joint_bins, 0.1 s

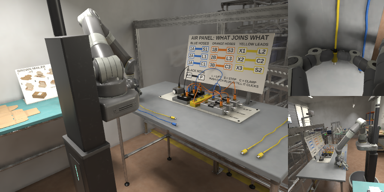R joints -76 51 -39 108 -117 -47 27, 423 367 3, -1 0 -100, -99 14 1, 5, tips 0 -17 157, 30 107 171, 0 11 159, -30 107 170. Torso joints 810. Base. Camera -375 -801 521, 58 75 -32, 77 -63 -8

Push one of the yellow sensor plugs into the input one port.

127 126 127 129 127 127 130 0 128 128 128 128 128 128 128 128 128 128 126 129 128 128 128 128
